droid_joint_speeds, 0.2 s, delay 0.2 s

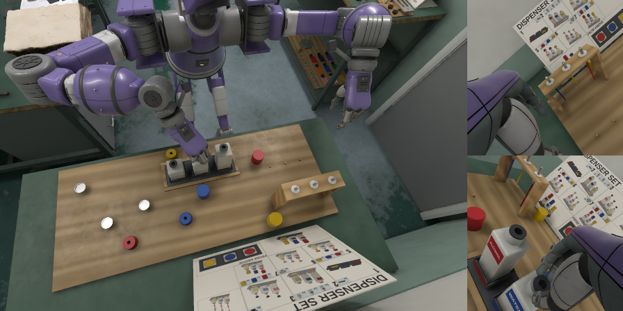R joints 139 56 -94 130 75 -65 49, 466 -100 142, 1 0 -100, 86 50 1, 21, tips 15 29 124, 23 65 125, 7 65 125, -10 41 61. L joints 136 77 -73 113 89 -84 26, 485 318 240, 0 0 -100, -98 17 0, 32, tips 15 -14 125, 15 -79 125, 7 -44 74, -10 -40 66. Torso joints 344. Base. Camera 769 -112 766, -39 17 -90, 26 96 7

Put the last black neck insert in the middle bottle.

[0.00, 0.00, 0.00, 0.00, 0.00, 0.00, 0.00, 0.74, -0.001, -0.006, 0.000, 0.001, 0.007, 0.001, 0.000, 0.008, 0.001, 0.000, 0.000, 0.000, 0.00, 0.00, 0.00, 0.00, 0.00, 0.00, 0.00, 0.67, 0.000, 0.000, 0.000, 0.000, 0.000, 0.000, 0.000, 0.000, 0.000, 0.000, 0.000, 0.000, 0.000, 0.000, 0.000, 0.00]
